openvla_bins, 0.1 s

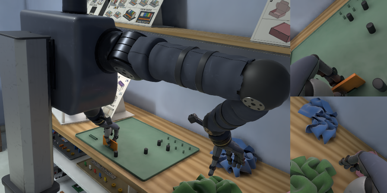R 264 244 929, -8 95 31, 78 -14 61, 96, tips 15 -12 123, 21 106 124, 4 106 125, -13 107 122, -28 104 102. L -160 221 1271, -8 95 32, -70 18 -69, 0, tips 15 -38 124, 24 -53 126, 7 -53 125, -10 -40 60, -21 -39 54. Base. Camera 653, 8 -95 -31

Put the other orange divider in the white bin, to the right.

128 128 128 128 128 128 255 128 128 128 128 128 128 128 128 128 128 128 128 128 128 128 128 128 128 128 128 128 0 129 129 128 128 128 128 128 128 128 128 127 127 128 127 126 128 128 128
